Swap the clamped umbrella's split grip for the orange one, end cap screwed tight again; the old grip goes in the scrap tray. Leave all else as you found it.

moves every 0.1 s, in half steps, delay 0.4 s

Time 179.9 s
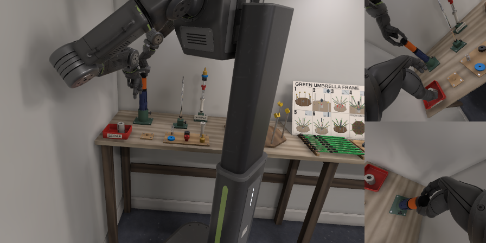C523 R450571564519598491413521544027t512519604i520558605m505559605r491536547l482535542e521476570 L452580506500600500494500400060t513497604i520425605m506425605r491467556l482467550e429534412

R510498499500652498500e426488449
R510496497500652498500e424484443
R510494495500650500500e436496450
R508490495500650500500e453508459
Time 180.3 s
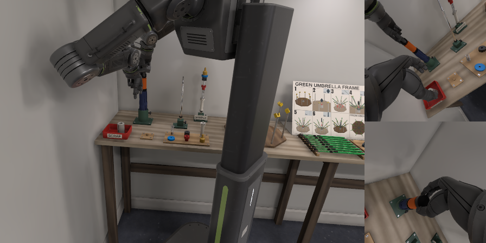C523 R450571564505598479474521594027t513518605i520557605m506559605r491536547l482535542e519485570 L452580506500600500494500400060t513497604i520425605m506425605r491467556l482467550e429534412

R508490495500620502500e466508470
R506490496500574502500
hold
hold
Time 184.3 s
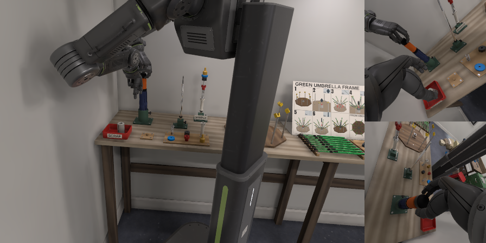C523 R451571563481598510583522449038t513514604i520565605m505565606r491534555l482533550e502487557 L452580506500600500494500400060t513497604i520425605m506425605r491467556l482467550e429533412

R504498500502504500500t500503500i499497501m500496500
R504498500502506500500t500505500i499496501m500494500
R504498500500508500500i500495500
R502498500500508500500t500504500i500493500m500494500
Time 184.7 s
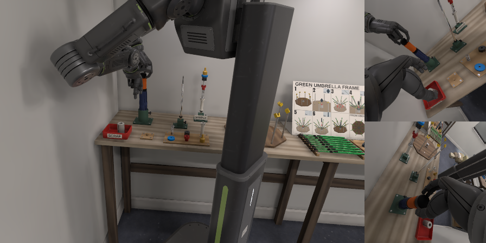C523 R451571564480598508590522462038t513514604i520565605m505565606r491534555l482533550e501486556 L452580506500600500494500400060t513497604i520425605m506425605r491467556l482467550e429533412

R502498500500510500500t500499500i500494500m500499500
R502498498500518500500t500503500i500498500m500497499
R502500496500558500500t501511498i499496498m500494497r500500499l500500499
R500500496500602500500t502518496i499493498m500491497r500500497l501500498e528530528
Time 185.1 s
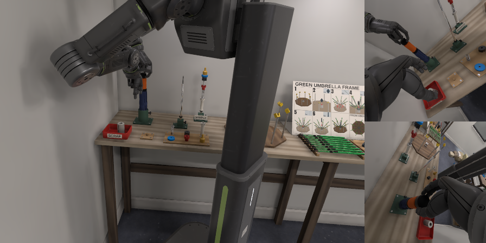C523 R451571564480598509589522460031t513517605i520561606m505561606r491534555l482533550e501486556 L452580506500600500494500400060t513497604i520425605m506425605r491467556l482467550e429533412

R500500496500636500500t503519495i499491498m500491497
R500498498500650502500t503519495i499490498m500490497l501500498
R500498498500656502500r500500498l501500498e566512556
R498498500500656502500r500500498
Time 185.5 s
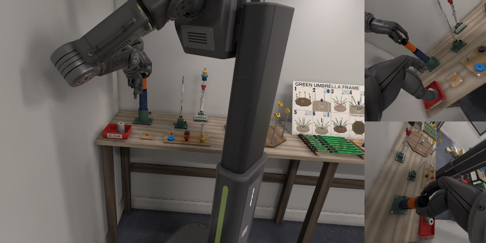C523 R451570564481598511584522450029t512517605i520559606m505559606r491534555l482533550e501487556 L453580506500600500494500400060t513497604i520425605m506425605r491467556l482467550e429533412

R498498502498656502500r500500498l500500498e578502551
R498498502498656502500
R498500504500656502500r500500498l500500498e560474532
R500500504500654502500e541454519
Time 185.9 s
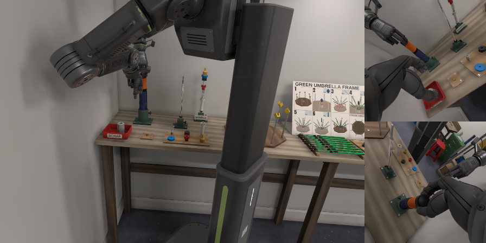C523 R451571564495597522521522405027t512519604i521559605m505559605r491533552l483533547e510490564 L452580506500600500494500400060t513497604i520425605m506425605r491467556l482467550e429534412

R500498504500646502500
R500498502500636504500t503518495r500501499l500501499
R502498502500624502500e451408459
R504498502500612502500e457438465
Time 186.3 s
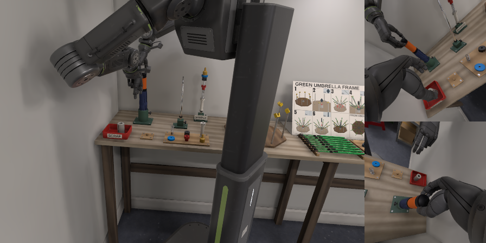C523 R450571564515597517438523425027t512519604i521559606m506559605r492533550l482533545e522488571 L452580506500600500494500400060t513497604i520425605m506425605r491467556l482467550e429534412

R504498502498606500500e483484487
R504500502500610500500m499491497r500501499l500501499e511526511
R506500502500626500500e524572526
R506498504502644502500e518592523
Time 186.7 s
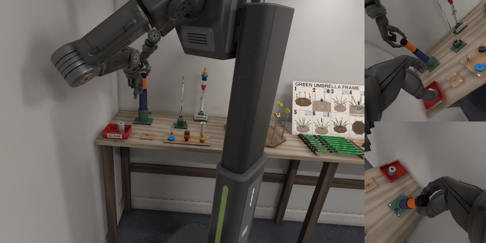C523 R450571564522598502403522492027t513519604i521559606m506558605r492534549l482534544e520475569 L453580507500600500494500400060t513497604i520425605m506425605r491467556l482467550e429534412

R508498503502654500500
R508498501500658500500r500501499e463548483
R508498499500658500500e444526468
R508500499500656500500e431500455
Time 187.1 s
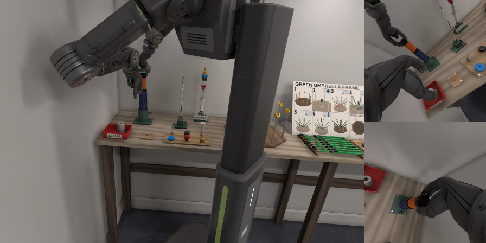C523 R450571564519597488417522551027t512519604i521559606m505559605r492535548l482535543e520475569 L452580507500600500494500400060t513497604i520425605m506425605r491467556l482467550e429534412

R508500497500656498500e426486445
R508498497500656498500e430490445
R506498496500658500500e443506452
R504498496500634500500m500493498
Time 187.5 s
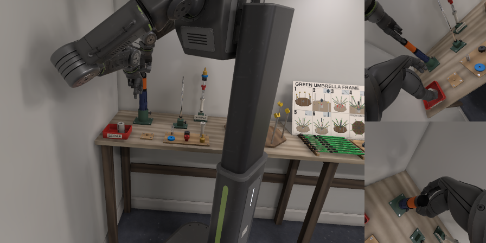C523 R451571564502598478487522597027t513518604i521559606m505558605r492536547l482535543e517485569 L453580506500600500494500400060t513497604i520425605m506425605r491467556l482467550e429534412

R504498498500588500500e474516478
hold
hold
hold
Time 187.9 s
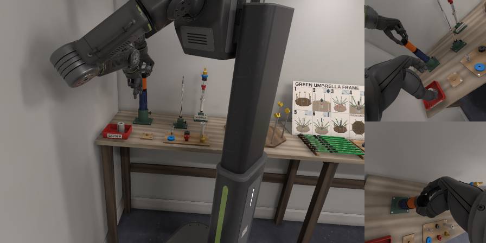C523 R451571564485598485567522571027t513518604i521558605m505558605r492536547l482535543e506484560 L452580506500600500494500400060t513497604i520425605m506425605r491467556l482467550e429534412

hold
R502498500498498500500t503516496i498492498m500494498
R502498500498494500500t501506499i499497499m500498499
R502498500498490500500t500499500i500501500m500501500
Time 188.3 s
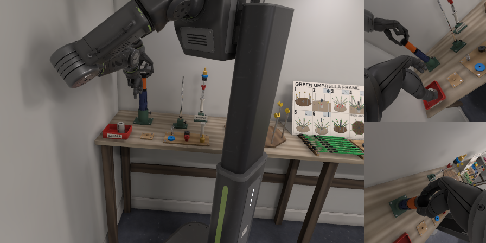C523 R451571564480598492589521540027t512518604i521558605m505558605r492536547l482535543e503485558 L452580506500600500494500400060t513497604i520425605m506425605r491467556l482467550e429534412

R502498500500480502500m500501500
R502498502500440502500t500498500i500501500m500502500
R500498502500396502500t500498500i500502500m500502500e515472513
R500498502500362500500t500496500i500505500m500505500r500500501l500500501
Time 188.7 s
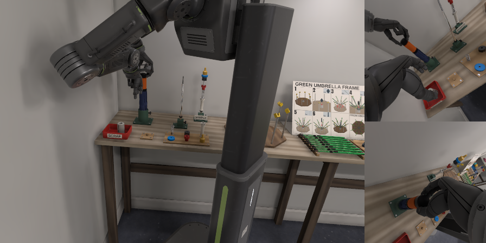C523 R451571564481598491588521542028t512518604i520559605m505559605r492536547l482535543e503485558 L452580506500600500494500400060t513497604i520425605m506425605r491467556l482467550e429534412

R498498500500348500500r500500503l500499503
R500500498500346500500t501499500i500503500m501503500r500497504l500499502e557500546
R498500498500344500500r500498505l501498504e576532559
R498498498500346500500r500499502l500500503e586540560
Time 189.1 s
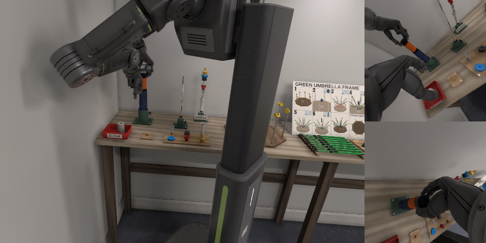C523 R451571564485598484567522571033t512515604i520561606m504561605r492536547l482535543e504483559 L452580506500600500494500400060t513497604i520425605m506425605r491467556l482467550e429534412

R498498500500346502500r500500502
R500498498500346502500r500500502l500500502
R500498496500346502500e556516528
R500498496500348502500r500500503l501499502
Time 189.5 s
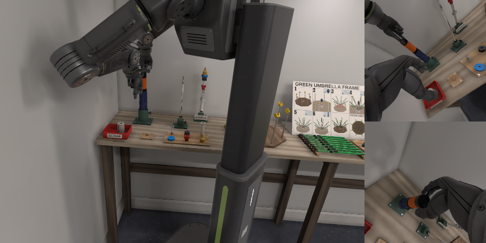C523 R450571564504598478486522597039t513513604i520565606m505565605r492533552l482533546e513481566 L452580506500600500494500400060t513497604i520425605m506425605r491467556l482467550e429534412

R500498496500354502500r500500502
R500498498498358502500
R500498496498360502500
R502498496498356502500
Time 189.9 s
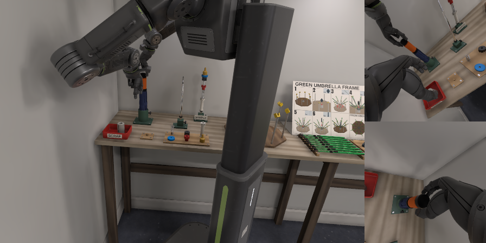C523 R451571564520597489416522550039t513514604i520565606m505565605r492534554l482533549e525484573 L453580507500600500494500400060t513497604i520425605m506425605r491467556l482467550e429534412

R504498494498350502500
R506498494498346502500e458552477
R506498494498344500500e440534466
R506498496498342500500e425520457
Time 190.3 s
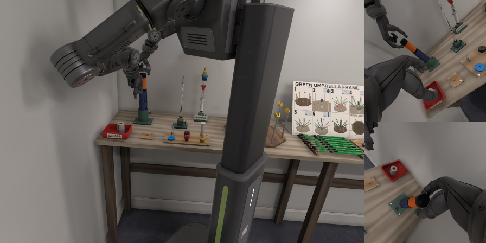C523 R451571564522597507407523472039t513514604i520565606m505565605r492533555l482533550e529489575 L453580507500600500494500400060t513497604i520425605m506425605r491467556l482467550e429534412

R506498496500342500500e410498450
R506498496500342500500e404474442
R506498498500344500500e407454436
R506496502502344500500e409442432
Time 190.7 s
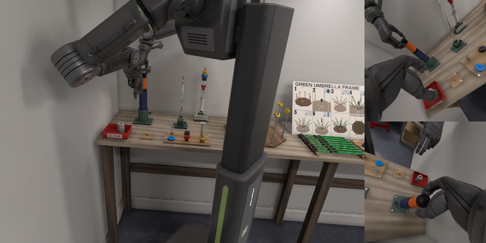C523 R451571564509598520461522410039t513514604i520565606m505565605r492533555l482533550e524498572 L453580507500600500494500400060t513497604i520425605m506425605r491467556l482467550e429534412

R504494506502344500500e421440433
R505494508504374500500
R504494506502422498500
hold
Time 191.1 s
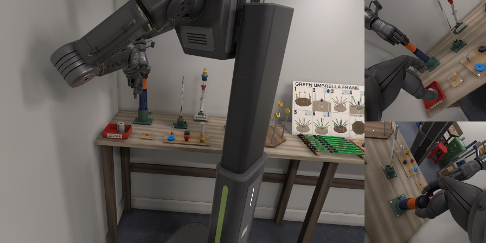C523 R451571563489598518546521414039t513514604i520565606m505565605r492533555l482533550e510495564 L452580507500600500494500400060t513497604i520425605m506425605r491467556l482467550e429534412

hold
hold
hold
R504500498502502502500t500503500i500496500m500496500
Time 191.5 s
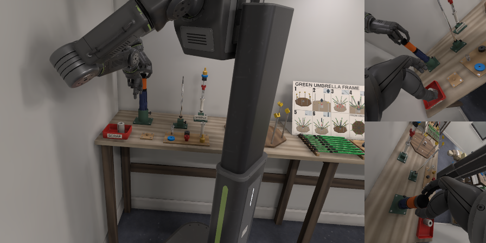C523 R451571563480598508589521461039t513514604i520565606m505565605r492533555l482533550e501487556 L452580506500600500494500400060t513497604i520425605m506425605r491467556l482467550e429534412

R502500498502506502500t500505500i500494500m500495500
R502498500500508502500t500505500i500494500m500495500
R502498500500508500500t500505500i500494500m500495500
R504498500500510500500t500501500i499498500m500499500e494502496
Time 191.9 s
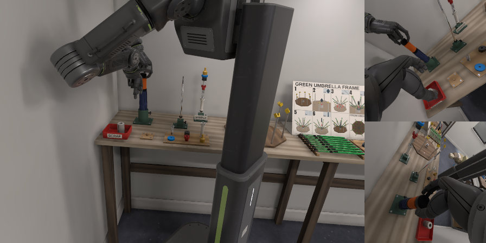C523 R451571564480598508590521462039t513514604i520565606m505565605r492533555l482533550e500487555 L452580507500600500494500400060t513497604i520425605m506425605r491467556l482467550e429534412

R504500498500520500500t501507499i499495499m500496499r500500499l500500499
R502500498500558500500t502514497i499493498m500493498r500500497l500500498e513520513 Le498498502
R500500496500602500500t502518495i499491497m499491496e532534530
R500498496500636500500l501500498
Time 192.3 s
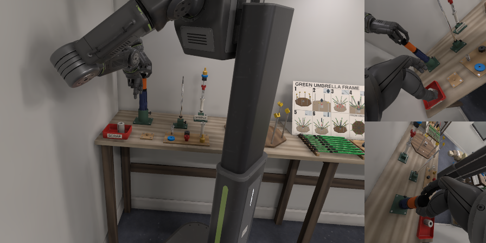C523 R451571564480598509588522459030t512517605i521560606m505560606r492533555l482533550e501487556 L452580506500600500494500400060t513497604i520425605m506425605r491467556l482467550e429534412

R500498498500652502500t501519495i498490498m499490497r500500498l501500498
R498498498500656502500r500500498e566508554
R498498498500656502500t502518496i499489498r500500498l500500498
R496498500498656502500r500500498l500500498e578502551
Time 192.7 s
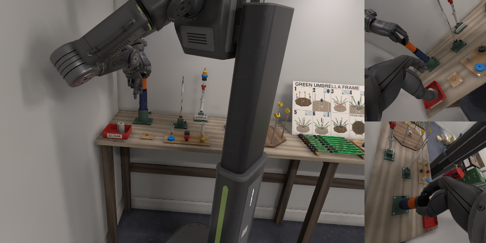C523 R451571564485598516568522430027t513519604i520559605m505559605r492533553l482533548e503489558 L452580506500600500494500400060t513497604i520425605m506425605r491467556l482467550e429533412

R496498502498656502500
R498498504500656502500t502518495r500501498l500500498e558470532
R498498504500652502500e539456519
R500498504500642502500
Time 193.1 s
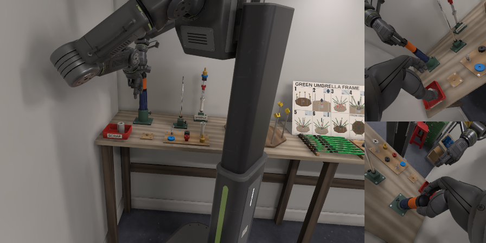C523 R451571563503597522488523403027t512519604i520558606m505559605r492533551l483533546e513490566 L453580506500600500494500400060t513497604i520425605m506425605r491467556l482467550e429533412

R500498504500630504500
R502498504500620502500m500490497r499501499l500501499e453412463
R502498504500614502500e455432463
R504498504498612500500e477480484
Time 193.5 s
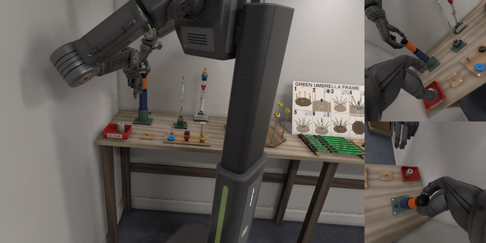C523 R450571564520597512417523449027t513519605i521559606m505560605r492534549l482533544e523486572 L452580506500600500494500400060t513497604i520425605m506425605r491467556l482467550e429533412

R504500502500620500500e507530510
R504500504500634500500e522572525
R506498506502648502500r500501499l500501500e515592521
R508498505502656502500
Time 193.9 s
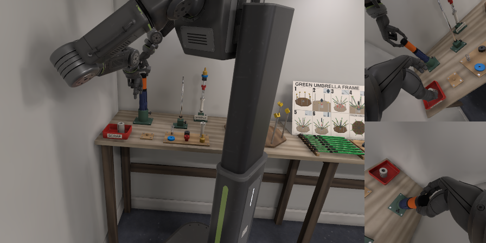C523 R450571564522598497403522513027t513519605i521558606m505559605r491535548l482534543e519473568 L452580506500600500494500400060t513497604i520425605m506425605r491467556l482467550e429533412

R508498503502658500500e465550482
R508498501500656500500e444518466
R508498499500656500500e433496455
R510498497500656500500e426482445
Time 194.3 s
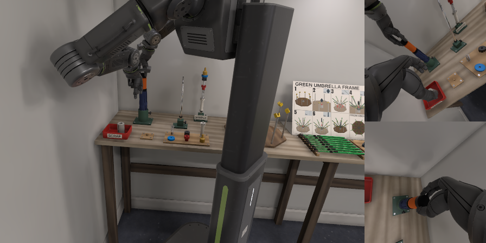C523 R450571564514598483439522576027t513519605i521558606m505559605r491535547l482535543e521480570 L453580507500600500494500400060t513497604i520425605m506425605r491467556l482467550e429533412

R508498497500656500500e432492447
R508498495500654500500e443510454
R506498496500628500500e464514466
R504498496500580500500
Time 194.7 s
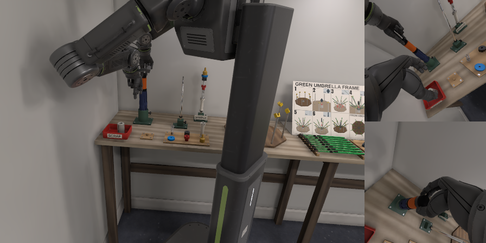C523 R451571564495598479522522595027t513518605i521557606m505559605r491536547l482535543e514486567 L452580506500600500494500400060t513497604i520425605m506425605r491467556l482467550e429534412

hold
hold
hold
hold
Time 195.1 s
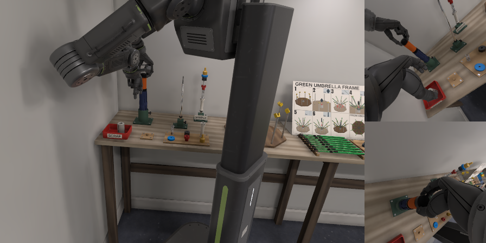C523 R451571564481598490585522548027t512518605i521557606m505559605r491536547l482535543e504485559 L452580506500600500494500400060t513497604i520425605m506425605r491467556l482467550e429533412

Rt503519495i498491497
hold
hold
hold
R502498498500498500500t501510498i499495499m500496499
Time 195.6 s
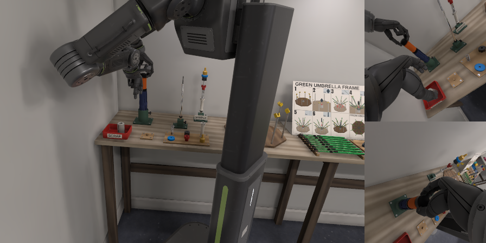C523 R451571564480598491589521540027t512518605i521557606m505559605r491536547l482535543e503486558 L453580506500600500494500400060t513497604i520425605m506425605r491467556l482467550e429533412

R502498498500496500500t499500500i500499500m500499500
R502498498500490500500t500499500i500501500m500501500
R502498498500480500500t500498500i500501500m500501500
R500498500500440502500t500498500i500502500m500502500
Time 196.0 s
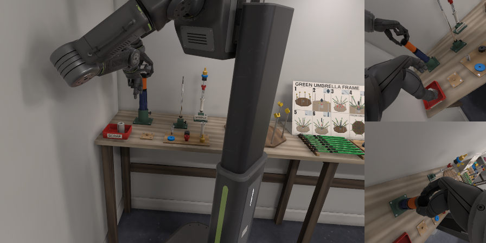C523 R451571564480598491589522540027t513518605i520558605m505559605r491536547l482535543e503486558 L452580506500600500494500400060t513497604i520425605m506425605r491467556l482467550e429533412

R500498502500396500500t500497500i500502500m500503500e515470511
R498498502500364500500t500497500i500505500m500504500r500500502l500499503
R498498502500350500500t500498500r500499503
R500498498500346500500i499503500r500498506l500499505e559500548
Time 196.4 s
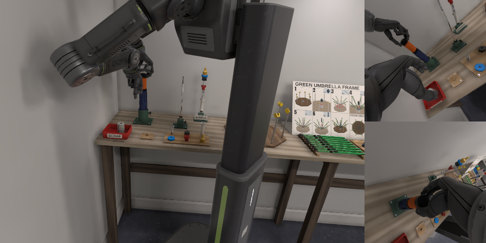C523 R451571564481598490586521547031t513516605i521560606m505561606r491536547l482535543e503485558 L452580506500600500494500400060t513497604i520425605m506425605r491467556l482467550e429533412

R500500498500344500500e578530561
R498498498500344500500r500500503e588542562
R498498500500344502500t500501500r500500502l500500501
R498498498500346502500r500500502l501500501
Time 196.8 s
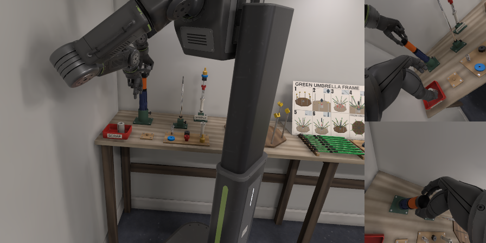C523 R450571564493598479530522593038t512513605i521565606m505565606r492535549l481534545e507480561 L452580506500600500494500400060t513497604i520425605m506425605r491467556l482467550e429534412

R500498496500346502500
R500498496500350502500e546516521
R502498496500354502500r500500501l500499501
R502498498498358502500
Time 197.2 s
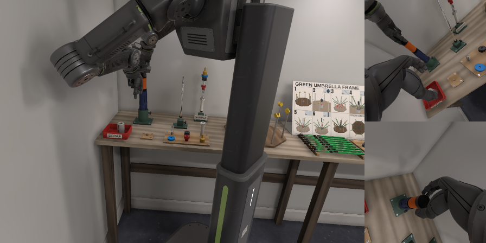C523 R450571564513597482446522581039t512514605i520565606m505565606r492534554l481534548e519484570 L453580507500600500494500400060t513497604i520425605m506425605r491467556l482467550e429534412

R502498498498360502500
R502500496498356502500
R502500494498350502500
R504500494498346500500e458552475
